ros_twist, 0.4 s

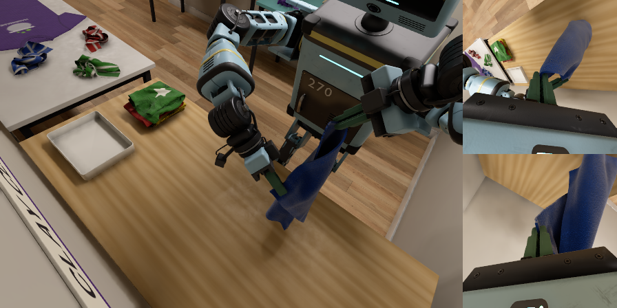R 543 97 349, -13 75 -64, -71 -53 -47, 3. L 429 119 511, 0 -50 -86, 53 73 -43, 3. Base. Camera 874 183 844, -50 -37 -78, -68 72 10

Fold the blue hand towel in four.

right_twist: {linear: {x: 0.008, y: -0.023, z: 0.044}, angular: {x: -0.08, y: -0.40, z: 0.20}}
right_gripper: {position: 0.001}
left_twist: {linear: {x: -0.050, y: -0.030, z: -0.012}, angular: {x: 0.00, y: -0.21, z: -0.38}}
left_gripper: {position: 0.005}
cmd_vel: {linear: {x: 0.000, y: 0.000}, angular: {z: 0.000}}
